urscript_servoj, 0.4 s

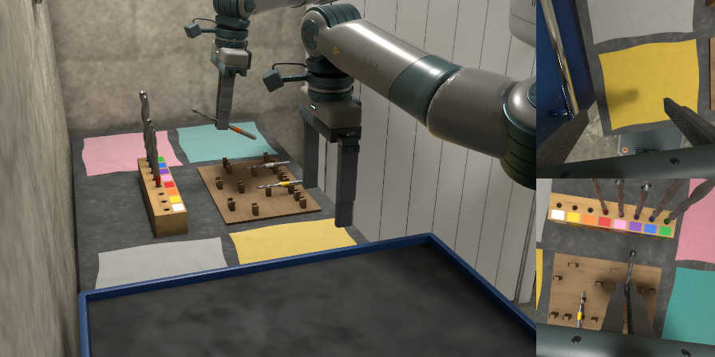R joints 70 27 -78 84 67 -85 41, 703 -136 944, 14 3 -99, 25 -97 0, 7. L joints 54 47 -60 115 69 -101 74, 531 263 954, 0 0 -100, 25 -97 0, 128. Torso joints 816. Camera 656 1120 1378, -4 -91 -41, -100 4 -1
servoj([1.2301, 0.4709, -1.3585, 1.4743, 1.1686, -1.4844, 0.7163]) # right
rq_move(242) # right
servoj([0.9380, 0.8229, -1.0464, 2.0136, 1.2012, -1.7657, 1.2921]) # left
rq_move(0) # left
set_torso([0.816])

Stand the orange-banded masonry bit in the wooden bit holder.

servoj([1.1877, 0.4876, -1.3590, 1.6867, 0.8652, -1.3450, 0.9313]) # right
rq_move(255) # right
